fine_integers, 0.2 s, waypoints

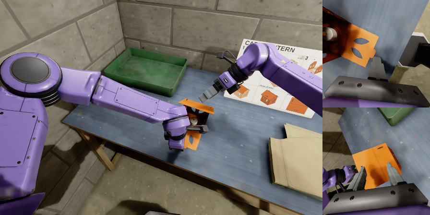R 562 -120 182, -3 56 -83, 75 -54 -39, 58. L 413 -33 37, 10 -16 -98, -99 9 -11, 0. Base. Camera 128 9 593, 65 8 -75, 12 -99 0
56176,-11955,18244,-23402,-10694,-2860,5828,41290,-3270,3701,20826,-22892,2842,0,0,0,0

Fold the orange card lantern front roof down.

56169,-10201,18061,-22943,-13135,-3514,5828,40843,-3961,2605,19166,-24736,1053,0,7,-1,6
